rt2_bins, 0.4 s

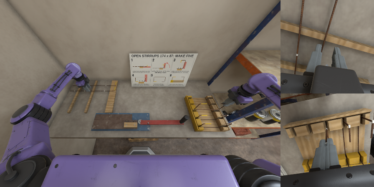R 411 -550 154, 0 1 -100, -100 0 0, 3. L 604 433 66, 1 -2 -100, -100 -10 -1, 26. Base. Head 0 55. Camera 122 -1 682, 57 0 -82, 0 -100 0

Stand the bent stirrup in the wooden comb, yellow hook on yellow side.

0 128 127 128 128 128 128 254 131 137 128 129 129 120 186 128 128 128 128 128
